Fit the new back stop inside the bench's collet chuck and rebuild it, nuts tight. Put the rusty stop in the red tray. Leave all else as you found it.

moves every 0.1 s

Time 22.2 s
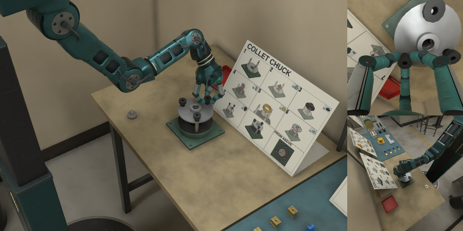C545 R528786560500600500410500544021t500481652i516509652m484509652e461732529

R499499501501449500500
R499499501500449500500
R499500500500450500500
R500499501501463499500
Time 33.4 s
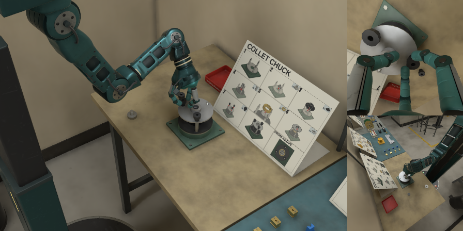C545 R508784555500600500437500578027t500479652i519511652m481511652e449739525

hold
R497500501
Ri497498499
R496500501m503498499
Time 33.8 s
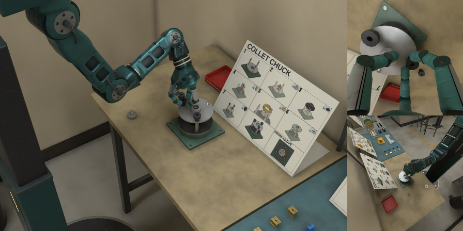C545 R508784555500600500437500578027t500478652i517510651m479512653e449739525

R490500499m504498499
R483501498i498499499
R478501500m506496498
R477502502i503502501m510494497
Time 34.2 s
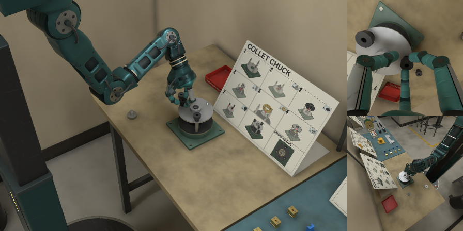C545 R504784556501600501437500578031t500478652i515508651m472516655e446740523

R488501507i504502502m514492496
R499500513m514492495
R506500516i502501501m511494496
R508500517
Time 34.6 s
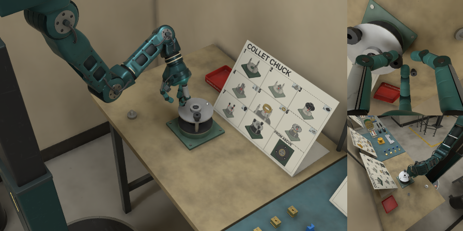C545 R501784559500600499437500578025t500475653i518510652m486508651e446739526

R511500520m502499499
R513501520t500508498m496502501
R513501509t500513497m494504502
R512501496t500515496
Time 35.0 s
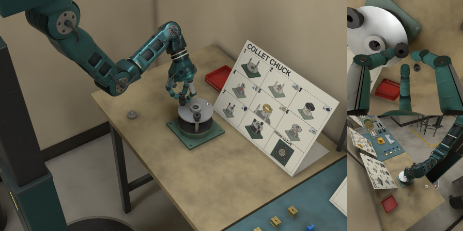C545 R506784564500600500437500578028t500470655i518511653m486508651e450737530

R511500488t500511497m496502502
R510499485t500506498m498501501
R510499480t500498501
R509500478t500495501i493496497
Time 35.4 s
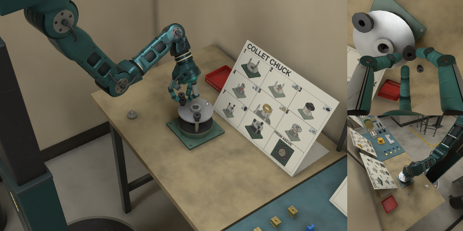C545 R509784559499600500437499578030t500483651i528516655m481511653e452737528

R500501484i488493496
R490501493i487492496
R483500497i489494496
R481500498
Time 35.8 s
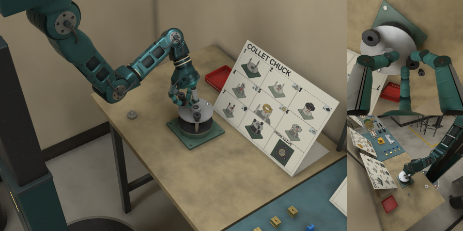C545 R508784555500600501437500578027t500479652i518510652m480512653e448739524

R477501500i498499499
R478501502i503502501m508495497
R488501507i505503502m512493496
R500501513m513493496
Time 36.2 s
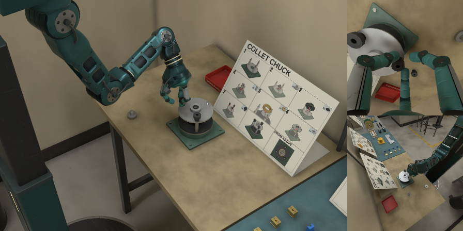C545 R500784557500600500437500578028t500479652i517510651m477513654e445740523

R506500516m510494496
R508500518
R511500521m501500500
R513501519t500505498m496502502
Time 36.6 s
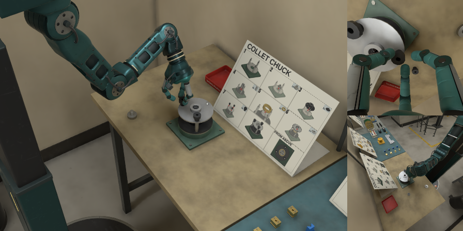C545 R503784560500600499438501578029t500469654i519511652m486508650e448738528

R512501508t500512496i495497498m501499500
R511501495t500517494i489494495m508495496
R511500488t500517493i485491492m514492492
R511499485t500508497i491495496m508495496
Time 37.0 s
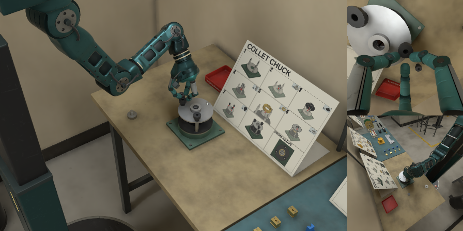C545 R507784563500600500437500577017t500480651i516509651m489506649e451737529

R512499479i491495496m501500500
R512499472t500498502i493496497m495503503
R507498470t500492504i499499500m486508506
R503496481500500499500i493496498
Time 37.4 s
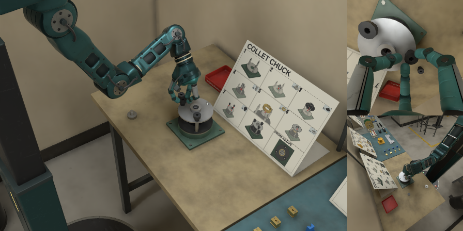C545 R509783558499600500437499578021t500485649i525515654m489506649e451738526

R497494496i493496498m492504503
R492493509i498499499m497502501
R488496516
R488499515i501501500
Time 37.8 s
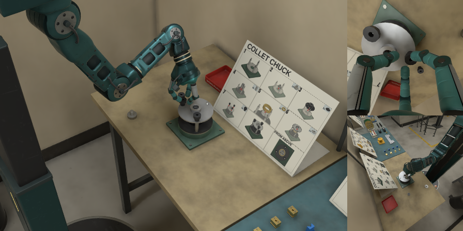C545 R507781557500600500438500578026t500478652i518510652m481511652e450738526

R493500507500499500500
hold
R502500497500500500500
hold
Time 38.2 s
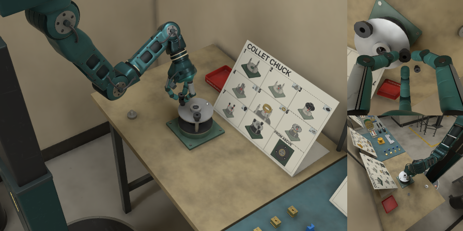C545 R505781558500600500437500578027t500478652i519511652m481511652e449738527

hold
hold
R500503501
R501507500
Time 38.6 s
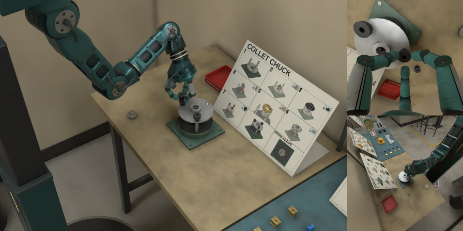C545 R505781559500600500437500578027t500478652i519511652m481511652e449738527

R501508500
R501506500
R508503502
R516501502
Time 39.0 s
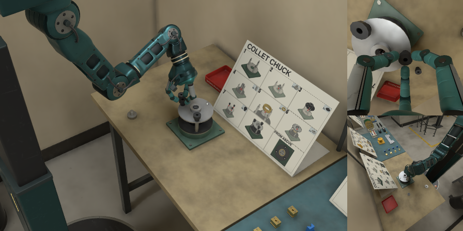C545 R506784559500600500437500578028t500478652i519511652m481511652e449738527

R517500496
R512500488i493496498
R502501487i488493497
R491501492i486492497
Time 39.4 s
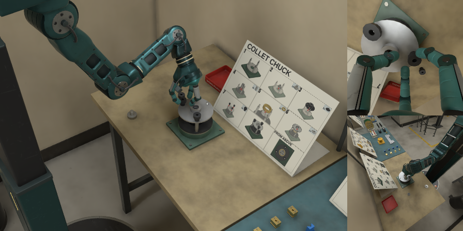C545 R509784556500600500437500578032t500478652i525515654m481511652e451738526

R484501495i488493496
R482500497i492495497
R479500499i496498498m504498499
R476501501i503502501m508495498
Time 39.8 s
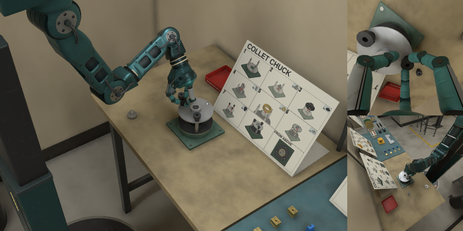C545 R504783555501600501437500578030t500478652i514508650m472516655e446740523

R482499504i505503502m512493497
R492495507m513492496
R503492507m511494496
R510492505m502499499
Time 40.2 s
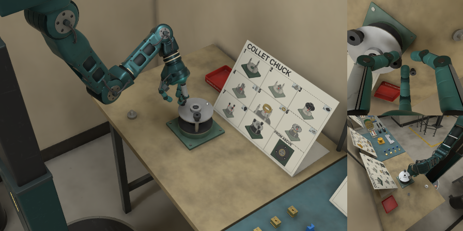C545 R499782557501600500437500578025t500478652i518510652m483510652e445740525

R514496503m497501501
R515501502
R509507501500504500500m497502501
R503511500500508500500
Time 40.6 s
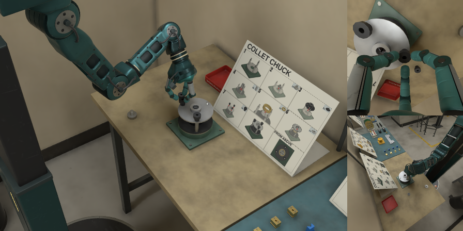C545 R505782559500600500439500579026t500478652i518511652m482510652e449738527

R500511500500509500500
R500508500500508500500
R500504500500506500500
hold
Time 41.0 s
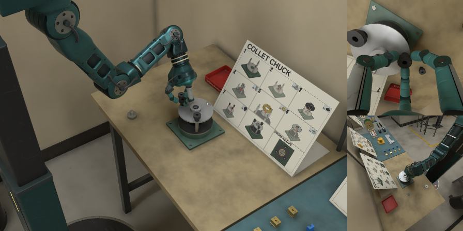C545 R505785559500600500448500585027t500478652i518511652m481511652e450737528

R500500500
hold
Ri498499500m502499500
Ri496498500m504498500
hold
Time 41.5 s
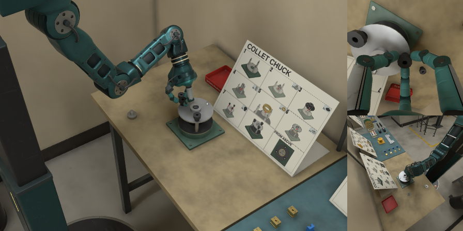C545 R505785559500600500449500586026t500478652i518510652m482510652e450737528

Ri499499499m501499499
Rt500506498i493496496m507496496
Rt500511496i487492493m513493493
R500500500500496500500t500513494i484491491m516491491
R500500501500479500500
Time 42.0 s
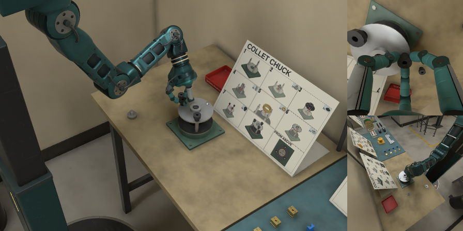C545 R505786559500600500444500583022t500480652i516509652m484509652e450738528

R500500501501461500500t500511495
R500500501501451500500
R500499501500449499500
R500500501500449499500
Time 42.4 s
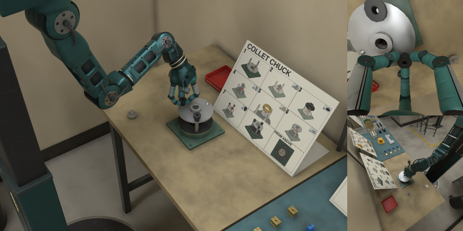C545 R505786558500600499404500529021t500480652i516509652m484509652e443742520

R500500501501449500500
R500499501501449500500
R500499501501453499500
R500498501500470499500
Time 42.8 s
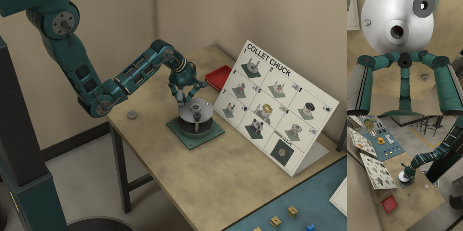C545 R505786558500600500408500462021t500480652i516509652m484509652e439744513

R500496501500488500500
hold
hold
hold
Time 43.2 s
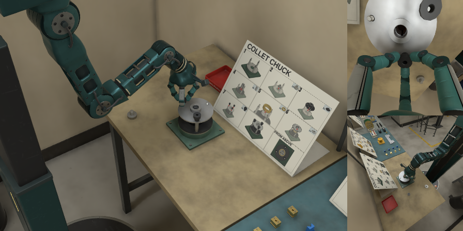C545 R505785558500600500410499457022t500480652i516509652m484509652e438744513

R499498501t500506497i492496496m508496496
R499500501500504500500t500501500i500500501m501500500
R499500501500521500500t500499500i501500500m499500500
R499500501500539500500t500498500i501501500m499501500
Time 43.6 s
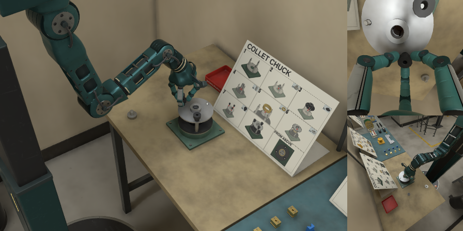C545 R505785559500600500403500475025t500479652i518510653m483510652e439744513

R499501501500549500500m499501499
R500501501500552500500i500500499m499501500
R501500500500553500500
R501500499499552500500
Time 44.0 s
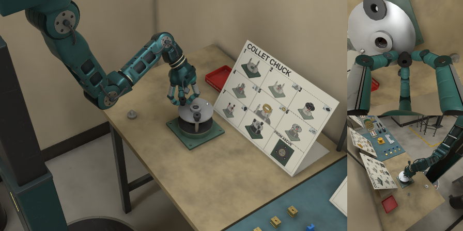C545 R505786559500600501411500546028t500477652i519511652m482511652e443742520

R500500499499551500500
R500499500499547500500
R500499500499531500500i501501500m499500500
hold
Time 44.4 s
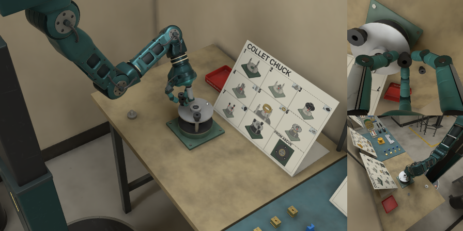C545 R505785559501600500448500586028t500477652i519511652m481511652e449738527

R500500500500502501500
hold
hold
Rt500502501i498499501m501499501
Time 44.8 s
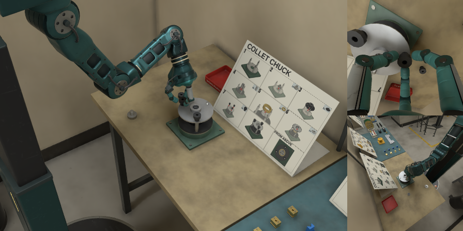C545 R505785559500600500449500586029t500477652i520511652m481511652e450737528

Rt500504501i497498501m503498501
Rt500499500i496498500m504498500
Ri495497500m505497500
Rt500503499i498499499m502499499
Rt500509498i492495496m508495496
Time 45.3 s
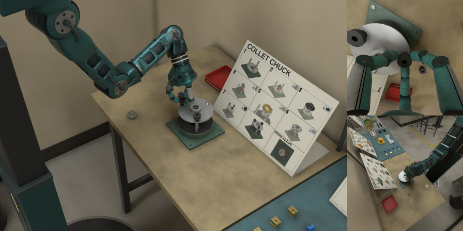C545 R505785559500600500448500586025t500477652i517510653m483510653e450737528

Rt500514495i486492492m514492492
Rt500515494i483490490m517490490
R499500500500497500500
R499500500500480500500
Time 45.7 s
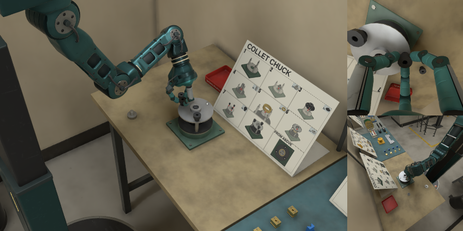C545 R506785559500600500448500585021t500480652i516509652m484509652e450738528

R499500500500461500500
R499500500500451500500m516491491
R499500500500449500500
R499500500500448500500
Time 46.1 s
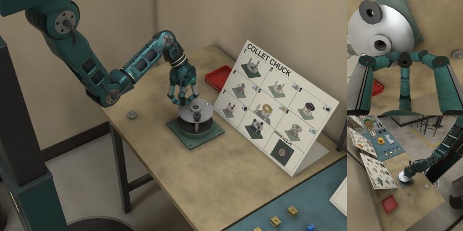C545 R505785559499600500408499538021t500480652i516509652m484509652e443741521

R499500500501448500500
R500500500501449500500
R500500500501453499500
R500498500501470499500i483492491m516492491
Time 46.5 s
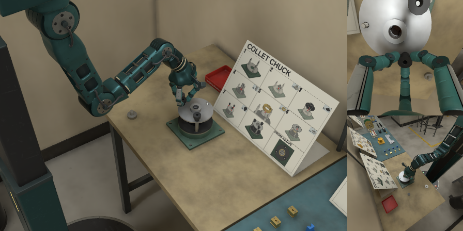C545 R505785559500600500405499467021t500480652i516509652m484509652e439744514

R500497500501488500500i483492491m516492491
R500497500500498500500t500514493i483492491m516492491
Ri483492491m516493491
R500500500i483492491m516493492
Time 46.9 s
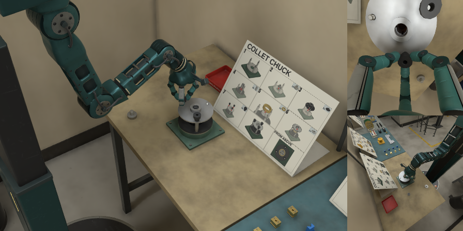C545 R505785559500600500410500457021t500480652i516509652m484509652e438744513

Ri483492491m516493492
R500498500i483492491m517493492
R500489500i483492491m517493492
R499479501500502500500i483492491m517493491
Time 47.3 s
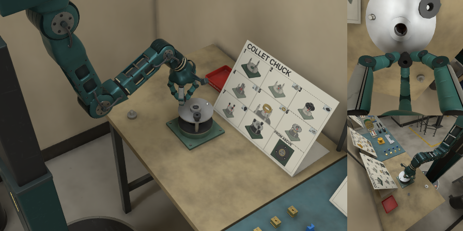C545 R505783559500600500409500458021t500481652i516509652m484509652e439744513

R494476504500505500500i483493491m517493491
R486480508500509500500i483493491m517494491
R479490511500513500500i482493491m517494492
R476499513500516500500i482493491m517494492
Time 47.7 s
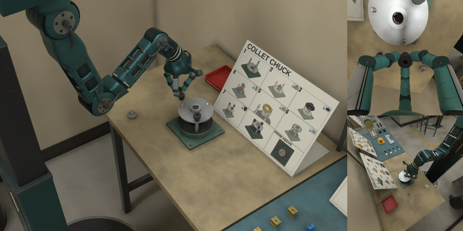C545 R500775562500600500405500469021t500481652i516510652m484509652e438744515

R477506513500518500500i482493491m517494492
R478511512500518500500i482493491m517494492
R477523512500517501500i482493491m517494492
R476535513500515501500i482493491m517495492
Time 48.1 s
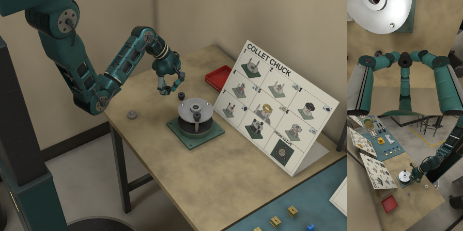C545 R491780567500600500400500494021t500481652i516510652m484509652e435744516

R477543513500514501500i482493491m517495492
R479545512500514500500i482493491m517495492
R484546509500512500500i482493491m518495492
R488543507500508500500i482493491m518495492
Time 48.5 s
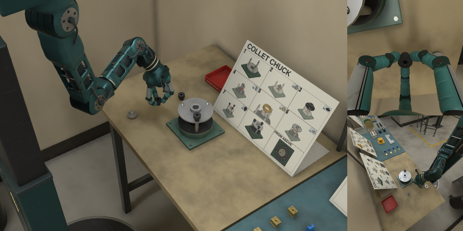C545 R482799571500600500401500513021t500481652i516510652m484509652e432744516

R494534504501504500500i482494491m518495492
R498523501i482494491m518495492
R500515500i482494491m518495492
R500510499500500500500i482494491m518495492
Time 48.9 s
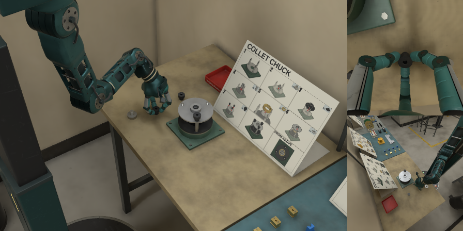C545 R480810572500600500401500517021t500481652i516510652m484509652e432744517

R500505500i482494491m518495491
Ri481494491m518495491
Ri482494491m518496491
R500500500i482494491m518496491
Rt500510496i486496494m513496494
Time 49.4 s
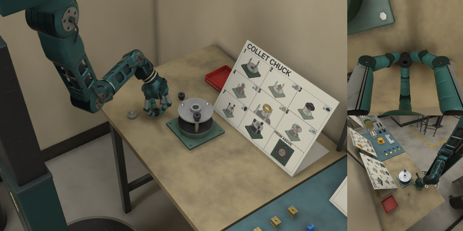C545 R480812572500600500401500517023t500480652i517510653m484509652e432744518

Rt500503498i495498498m505499498
Rt500499500i501500500m499500500
Rt500499500
Rt500499500i501501500m499501500
Rt500498500i502501500m498501500
Rt500496500i504502500m496502500
hold
Rt500499500m497502500
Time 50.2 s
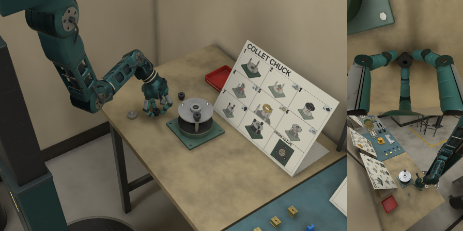C545 R480812572500600500401500517033t500475653i521512653m480512653e432744518

hold
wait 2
R500498500t500499500
R500488500
R501475499500501500500
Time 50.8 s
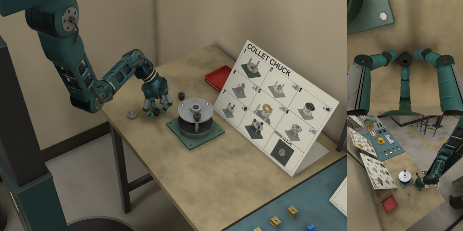C545 R480810572500600500401500517034t500475652i522513653m478513653e432744517

R506462495500505500500
R512454489500509500500
R517450485500512500500
R521452482499515501500
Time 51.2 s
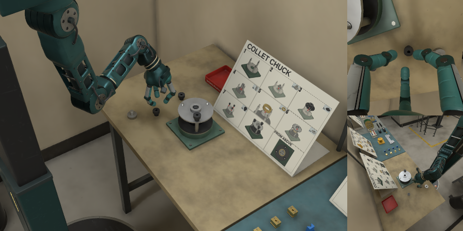C545 R484792568500600501404500528034t500474652i522513653m478513653e433744517

R524461479499517501500
R526471478499518500500
R526483478499519500500
R525492478500520500500
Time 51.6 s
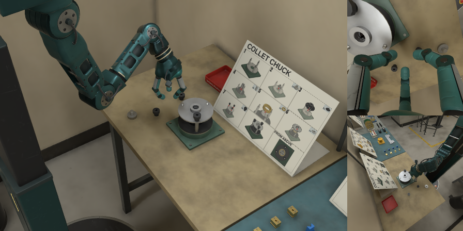C545 R495779560500600500414500551034t500474652i522513653m478513653e440742520

R525498477500520500500
R526499477499519500500
R526500477499519500500
R526500477499519500500
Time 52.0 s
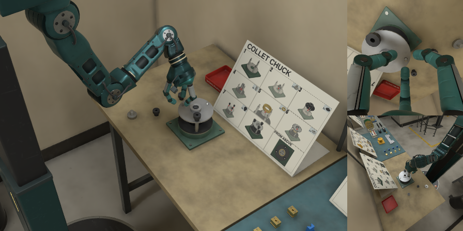C545 R505779550500600500432499573034t500474652i522513653m478513653e446740521

R526502477500519500500
R525503479500519499500
R520505482500515499500
R515505487499511500500
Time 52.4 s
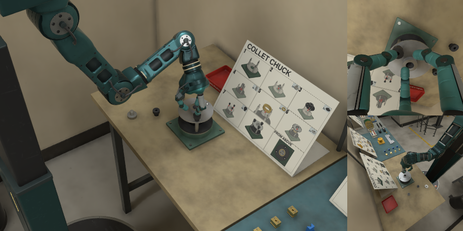C545 R515780543500600501451499587034t500474652i522513653m478513653e454738521

R508504493499506500500
hold
hold
hold
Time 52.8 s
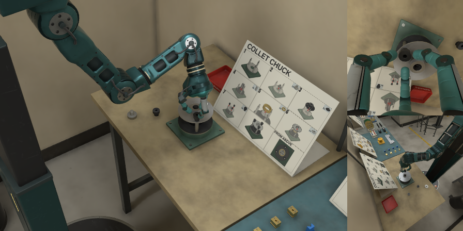C545 R518781540500600500458500591034t500474652i522513653m478513653e456737522

hold
R500505500t500503500i497498500m503498500
R500510500t500502499i496498498m503498498
R500511500t500507497i491495496m509495496
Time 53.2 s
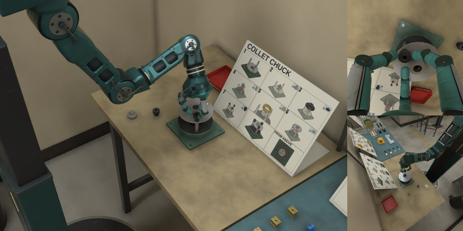C545 R518783540500600500458500591030t500476652i520512652m480511652e455737521

R501507500t500501500i498499500m502499500
R509503499t500504499i494497498m506497498
R516501498i496498499m503498499
R516501492
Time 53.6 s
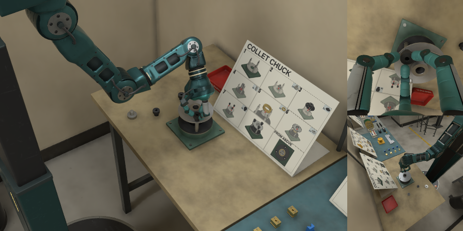C545 R519784540499600500457500590023t500481651i521512652m486508650e457736522

R512502486
R501504488
R491504494t500501500i488493496m501499500
R485503499t500502499i489494496m502499499
